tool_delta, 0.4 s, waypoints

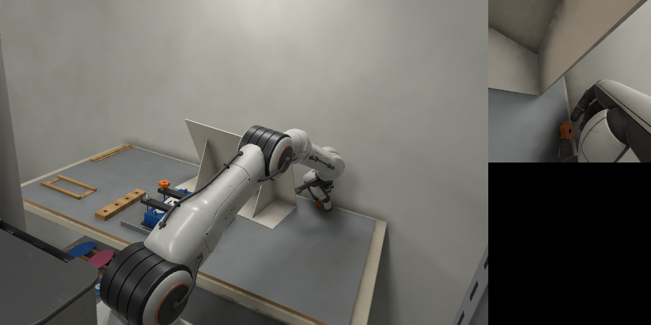R 364 660 1221, 44 88 16, -28 -3 96, 25, tips 24 34 155, 24 99 156, 9 62 106, -14 57 94, -30 55 85. Base. Camera 683, 4 39 92, 99 -11 0

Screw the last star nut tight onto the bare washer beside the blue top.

R502500505500500500499t500500500m500500500r500500500l500500500 B500500500
